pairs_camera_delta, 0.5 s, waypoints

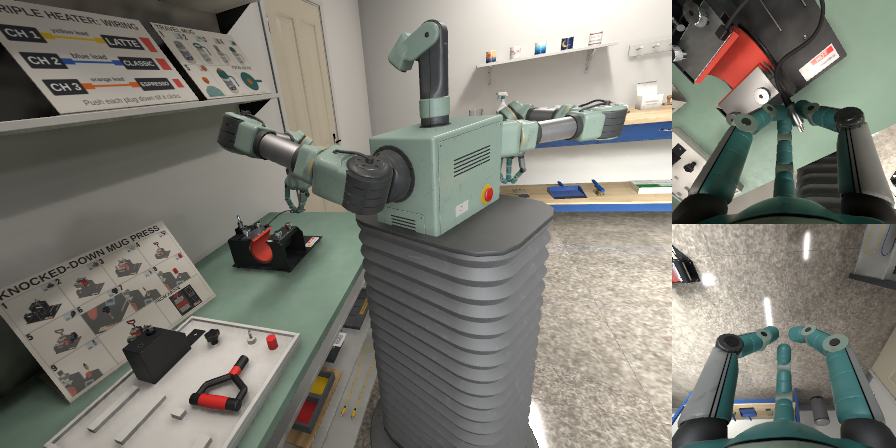R 665 -172 1204, 15 92 37, -58 -23 78, 14, tips 0 -15 147, 13 8 146, -13 7 146. L -142 -55 1150, -9 87 48, 52 -37 77, 6, tips 0 22 145, 5 -1 147, -4 -2 146. Base. Camera 1372, -15 -91 -38

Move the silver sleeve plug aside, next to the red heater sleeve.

R: position x=+0 y=+0 z=+1 grip=+1 thumb thumb_x=+0 thumb_y=+0 thumb_z=+0 index index_x=+0 index_y=+1 index_z=+0 middle middle_x=+0 middle_y=+1 middle_z=+0 | L: position x=-74 y=+31 z=-36 rotation rx=-23.0 ry=+13.2 rz=-6.9 grip=+21 thumb thumb_x=+0 thumb_y=-24 thumb_z=-13 index index_x=-33 index_y=+17 index_z=-30 middle middle_x=+32 middle_y=+17 middle_z=-29 | base forward=+0 left=+0 turn_left=+0.0
